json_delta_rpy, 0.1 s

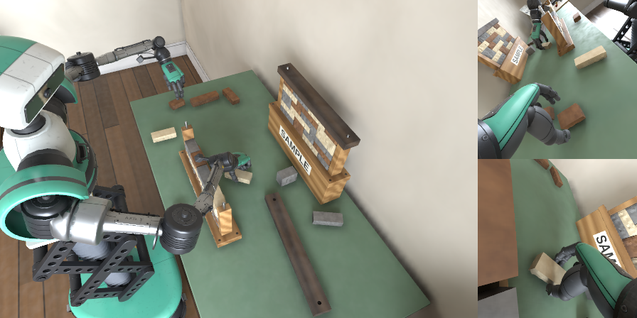R 576 -32 822, 15 -14 -98, 68 73 0, 43, tips 15 17 125, 24 73 126, 6 76 125, -10 40 66, -21 39 59. L 474 481 877, 0 0 -100, -27 96 0, 64, tips 15 -7 124, 23 -86 125, 6 -86 125, -10 -40 66, -21 -39 60. Base. Camera 277 -719 1837, 25 58 -78, 92 -40 0

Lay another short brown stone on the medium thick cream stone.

{"right": {"position": {"x": 0.1, "y": 0.0, "z": 0.8}, "rotation": {"roll": 0.0, "pitch": 0.0, "yaw": -0.3}, "grip": 0.37, "thumb": {"thumb_x": 0.4, "thumb_y": 5.6, "thumb_z": -1.4}, "index": {"index_x": -0.9, "index_y": -4.4, "index_z": -1.0}, "middle": {"middle_x": 0.0, "middle_y": -5.0, "middle_z": -0.8}}}
